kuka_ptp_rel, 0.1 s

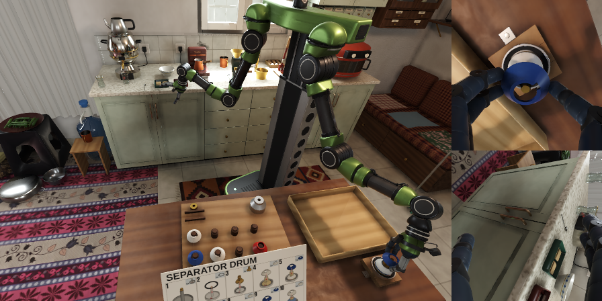R joints 49 11 106 0 -105 0, 445 -648 152, 50 -60 -62, 40 -47 79, 126, tips 0 -75 146, 12 74 147, -12 74 147. L joints 90 31 72 33 -80 125, 143 829 99, 0 0 -100, 83 55 0, 52, tips 0 34 145, 12 -35 146, -12 -35 147. Torso joints 597. Base. Camera 904 835 902, -42 -64 -64, -86 51 6

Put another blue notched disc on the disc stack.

L: PTP_REL {A1 0.01, A2 -0.04, A3 -1.11, A4 0.15, A5 0.95, A6 -0.65}
L: GRIP(36.9)
